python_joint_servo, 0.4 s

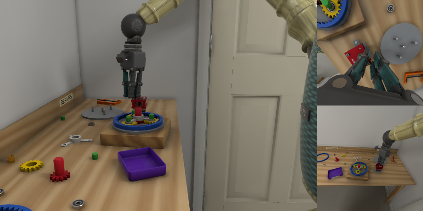R joints 146 34 21 111 -49 -51 -23, 699 -279 93, 3 5 -100, 84 -54 0, 13. Torso joints 495. Camera 391 642 295, 21 -94 -25, -98 -22 0
arm.servo_j([2.542, 0.588, 0.360, 1.930, -0.860, -0.893, -0.395])
arm.gripper.move(0.013)
torso.move(0.495)

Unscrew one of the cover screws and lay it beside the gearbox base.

arm.servo_j([2.601, 0.379, 0.166, 1.927, -0.630, -0.740, 0.387])
